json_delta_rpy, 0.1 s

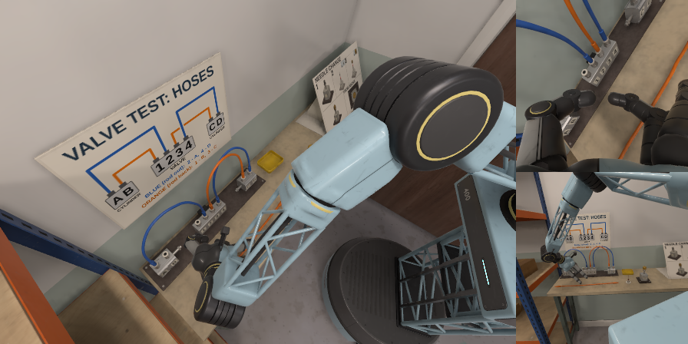R 829 214 114, 44 -57 -69, -89 -18 -42, 18, tips 0 -22 158, 30 125 157, 0 20 160, -30 125 157. Camera 624 401 831, 16 -55 -82, -96 -30 1

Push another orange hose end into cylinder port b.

{"arm": {"position": {"x": -2.6, "y": 7.9, "z": -0.2}, "rotation": {"roll": 3.8, "pitch": 0.3, "yaw": -0.2}}}
